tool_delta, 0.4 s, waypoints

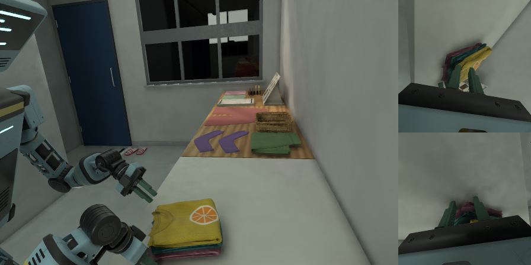R -183 538 538, 31 88 35, -75 0 66, 40. L -202 470 751, 75 53 -39, 61 -78 11, 18. Base. Camera 556, -2 31 95, 100 7 0

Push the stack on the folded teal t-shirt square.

R491501504501501500500 B500500500
